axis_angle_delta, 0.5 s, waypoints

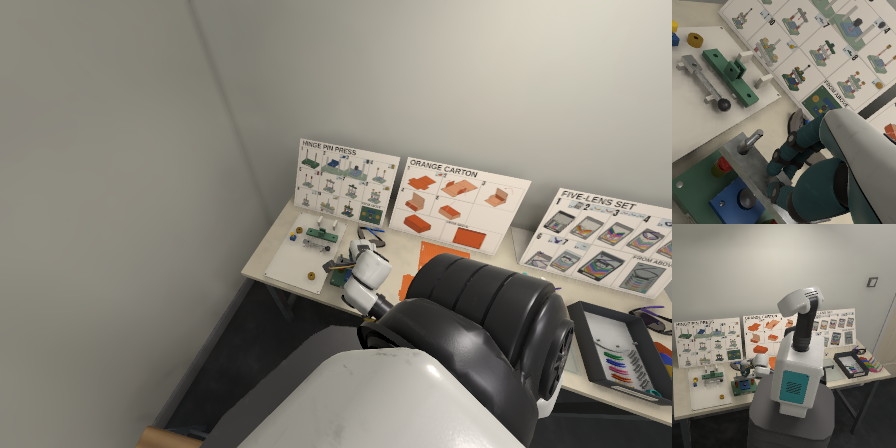R 281 -343 110, 8 -4 -100, 77 -63 9, 4, tips 15 37 124, 24 54 125, 7 57 125, -10 43 56, -22 41 51. Base. Head -41 51. Camera 45 -54 763, 47 -42 -78, -66 -75 0

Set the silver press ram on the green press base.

position: 0.0 0.0 -0.1; rotation: 0.59 0.78 -0.20 0.1; gripper: 2.0; thumb: 0.0 -0.7 0.0; index: -0.1 1.1 0.0; middle: -0.1 0.7 0.0; ring: 0.0 -0.3 0.7; little: 0.1 -0.2 0.7
base: 0.0 0.0 0.0
